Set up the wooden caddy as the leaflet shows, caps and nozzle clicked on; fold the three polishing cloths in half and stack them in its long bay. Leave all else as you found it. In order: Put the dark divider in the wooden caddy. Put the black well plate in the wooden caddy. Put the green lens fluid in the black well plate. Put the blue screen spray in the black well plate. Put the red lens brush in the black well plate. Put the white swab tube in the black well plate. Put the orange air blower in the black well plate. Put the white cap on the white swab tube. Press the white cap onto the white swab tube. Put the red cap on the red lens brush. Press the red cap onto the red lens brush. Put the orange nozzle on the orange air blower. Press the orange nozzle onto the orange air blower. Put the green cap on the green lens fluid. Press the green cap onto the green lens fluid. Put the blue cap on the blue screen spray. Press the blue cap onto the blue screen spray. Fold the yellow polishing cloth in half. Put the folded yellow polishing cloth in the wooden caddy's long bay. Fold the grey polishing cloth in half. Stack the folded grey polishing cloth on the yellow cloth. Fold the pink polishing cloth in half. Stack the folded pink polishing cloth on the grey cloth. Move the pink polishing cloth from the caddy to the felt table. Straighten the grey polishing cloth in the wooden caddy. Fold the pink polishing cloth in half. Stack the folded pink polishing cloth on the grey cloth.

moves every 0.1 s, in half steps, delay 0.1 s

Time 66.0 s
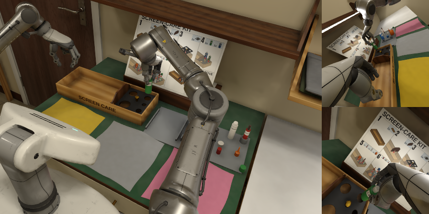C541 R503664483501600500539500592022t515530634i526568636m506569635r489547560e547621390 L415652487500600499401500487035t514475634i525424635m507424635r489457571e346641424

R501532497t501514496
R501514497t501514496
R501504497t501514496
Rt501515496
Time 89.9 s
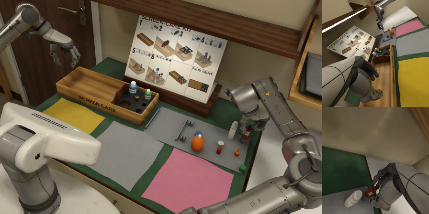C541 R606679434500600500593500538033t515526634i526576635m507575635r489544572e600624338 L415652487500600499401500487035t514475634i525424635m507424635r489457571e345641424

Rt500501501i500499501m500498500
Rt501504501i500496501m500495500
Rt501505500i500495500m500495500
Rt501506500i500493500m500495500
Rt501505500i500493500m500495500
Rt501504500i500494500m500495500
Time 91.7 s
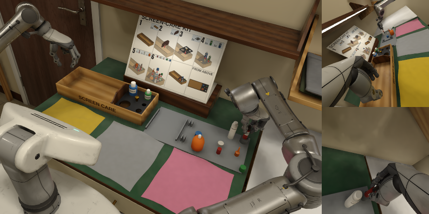C541 R606679434500600500593500538009t516536635i526562636m507560635r489544566e600624338 L415652487500600499401500487035t514475634i525424635m507424635r489457571e345641424

hold
R499496498t501511496m500496498r500501497
R499484498t501512496r500501497
R499470498t501512496
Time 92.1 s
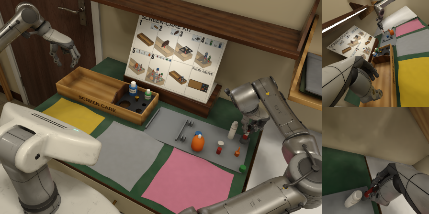C541 R606678434500600500593500538009t516536634i527562636m507560635r489545563e600624338 L415652487500600499401500487035t514475634i525424635m507424635r489457571e345641424

R501454497t501512497r500501498
R498442496t501512497
R490438492t501512497
R478440486t501512497r499501499
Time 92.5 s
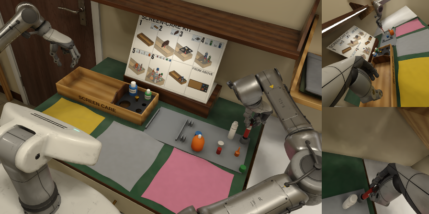C541 R605667434500600500593500538009t516536634i527562636m507560635r489546561e599619337 L415652487500600499401500487035t514475634i525424635m507424635r489457571e345641424

R467442480t501512497
R460446479t501512497
R454454486t501513496i498490497
R449464495t501514495
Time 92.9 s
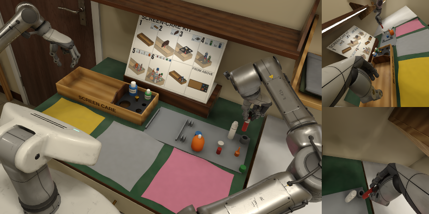C541 R599657430500600501593500537009t516536635i527562636m507560635r488547560e598615336 L415652487500600499401500487035t514475634i525424635m507424635r489457571e345641424

R443480506t501514495
R438492518t501514496
R435500525t501513496i497489496
R435500527t501513496
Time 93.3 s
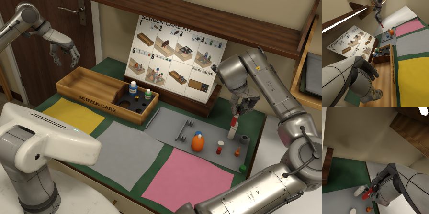C541 R585654434500600500593500538009t516536634i527562637m507560635r488547560e594612343 L415652487500600499401500487035t514475634i525424635m507424635r489457571e345641424

R435500527t501513496
R435500525t501514496
R436500525t501514496
R436500525t501514496
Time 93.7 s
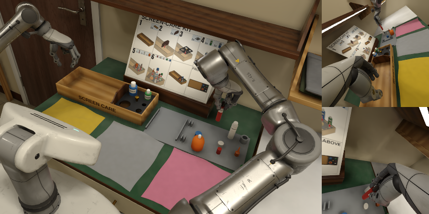C541 R571654440500600500593500537009t516536634i527562637m507560635r488547560e588612353 L415652487500600499401500487035t514475634i525424635m507424635r489457571e345641424

R435500525t501514496
R435500525t501514496
R437500526t501514496e455488547
R437500526t501514496e452482544
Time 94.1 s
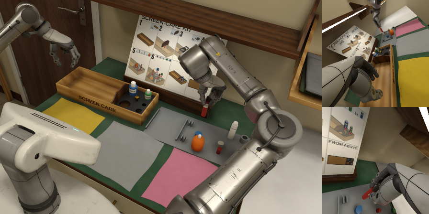C541 R557655446500600500593500537009t516536634i527562637m507560635r488547560e580610362 L415652487500600499401500487035t514475634i525424635m507424635r489457571e345641424

R436498525t501514496
R434500524t501514496e449486543
R436500525t501514496e446482540
R437498526t501514496e446488540
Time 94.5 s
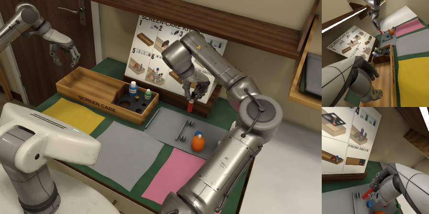C541 R543655452500600500593500538009t516536634i527562637m507560635r488547560e570606371 L415652487500600499401500487035t514475634i525424635m507424635r489457571e345641424

R436500525
R436500525
R436500525
R436500525
